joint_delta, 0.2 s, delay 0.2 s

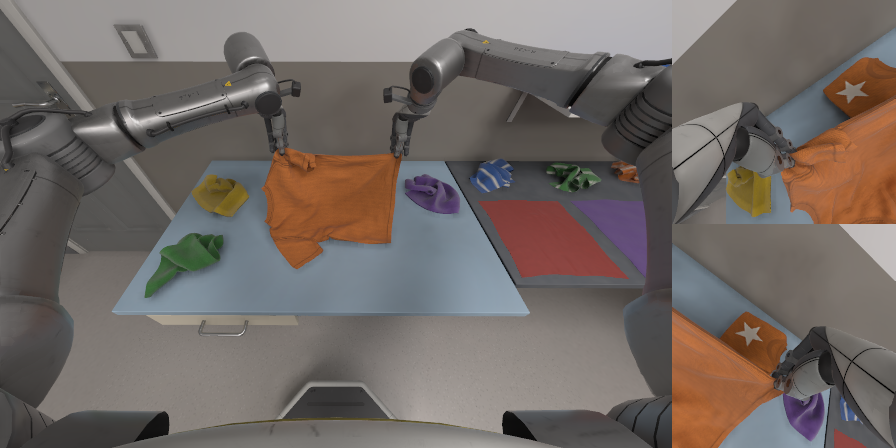R joints 90 55 -77 76 -98 71 -137, 725 -178 993, -17 0 -99, 99 0 -17, 0, tips 18 46 134, 26 55 136, 5 53 135, -11 51 131. L joints 80 50 -63 98 67 -86 66, 726 155 1003, -17 0 -98, -98 -5 17, 0, tips 17 -43 135, 27 -55 136, 4 -53 135, -11 -51 132. Torso joints 644. Base. Head 0 48. Camera 136 0 1340, 67 0 -75, 0 -100 0

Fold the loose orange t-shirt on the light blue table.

R532538514560536560520500t506540477i492474486m500488493r500500500 L522536535568563444517500t506458476i491525487m501511494r500499500 B500500500
